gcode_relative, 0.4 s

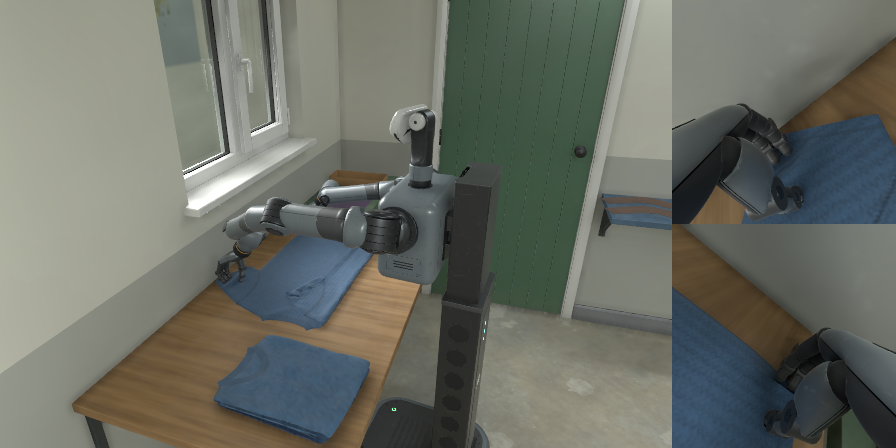R 681 -432 17, 0 0 -100, 99 10 0, 34, tips 17 21 123, 26 72 125, 6 72 125, -15 72 121. L 725 53 17, 0 1 -100, -100 -9 0, 37, tips 16 -21 123, 26 -74 124, 6 -74 124, -15 -71 121. Base. Camera -300 1207 895, 42 -81 -41, -90 -45 -3

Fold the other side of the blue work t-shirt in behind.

T1 G91 G1 X-5.8 Y-0.9 Z0.0 A0.0 B0.0 C0.0 S20.8
T1 M100 (thumb) -0.1 3.2 -0.1
T1 M100 (index) -1.5 -6.4 0.0
T1 M100 (middle) 0.0 -5.6 0.0
T1 M100 (ring) 0.5 -5.7 0.0
T2 G91 G1 X-5.6 Y-0.1 Z0.1 A0.0 B0.0 C0.0 S26.4
T2 M100 (thumb) 0.1 -2.0 0.0
T2 M100 (index) -0.4 3.7 0.0
T2 M100 (middle) 0.0 4.4 0.0
T2 M100 (ring) 0.6 6.7 0.0
